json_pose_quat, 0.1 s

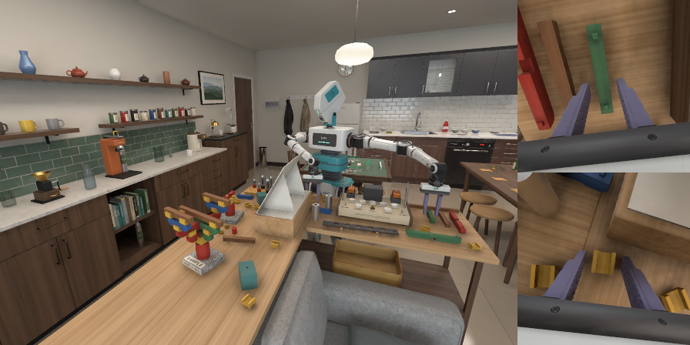R 540 148 21, 36 20 -91, 49 -87 0, 58. L 294 766 30, 0 0 -100, 33 -94 0, 44. Base. Camera 1875 955 660, -69 -67 -28, -69 72 -3
{"right": {"position": [0.540, 0.148, 0.021], "rotation": [0.052, -0.946, -0.250, -0.202], "gripper": 0.058}, "left": {"position": [0.294, 0.766, 0.030], "rotation": [0.002, 0.986, 0.167, 0.000], "gripper": 0.044}, "base": [0.000, 0.000, 0.000]}

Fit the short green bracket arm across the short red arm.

{"right": {"position": [0.540, 0.147, 0.020], "gripper": 0.021}, "left": {"rotation": [-0.002, 0.986, 0.167, 0.000], "gripper": 0.009}}
